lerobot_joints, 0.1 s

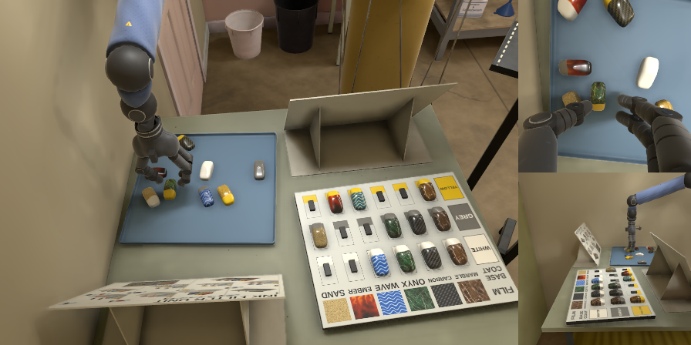R joints 93 70 -113 71 -71 7 2, 705 -799 69, 0 1 -100, -2 100 1, 40, tips 0 -32 176, 15 30 178, -15 30 178. Torso joints 847. Base. Camera 1342 -519 886, -61 -4 -79, 2 100 -6
{"j1.pos": 92.7, "j2.pos": 69.6, "j3.pos": -112.9, "j4.pos": 71.5, "j5.pos": -70.8, "j6.pos": 7.4, "j7.pos": 2.0, "grip.pos": 26, "thumb_x.pos": 0.0, "thumb_y.pos": -31.8, "thumb_z.pos": 176.2, "index_x.pos": 15.2, "index_y.pos": 30.3, "index_z.pos": 177.9, "middle_x.pos": -15.2, "middle_y.pos": 30.4, "middle_z.pos": 178.1, "t1.pos": 846.9, "forward.pos": 0.0, "left.pos": 0.0, "turn_left.pos": 0.0}

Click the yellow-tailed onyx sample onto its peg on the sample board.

{"j1.pos": 91.8, "j2.pos": 69.6, "j3.pos": -113.0, "j4.pos": 70.4, "j5.pos": -69.9, "j6.pos": 7.3, "j7.pos": 1.2, "grip.pos": 27, "thumb_x.pos": 0.0, "thumb_y.pos": -32.5, "thumb_z.pos": 176.2, "index_x.pos": 15.2, "index_y.pos": 30.0, "index_z.pos": 178.1, "middle_x.pos": -15.2, "middle_y.pos": 30.7, "middle_z.pos": 178.2, "t1.pos": 846.9, "forward.pos": 0.0, "left.pos": 0.1, "turn_left.pos": 0.0}
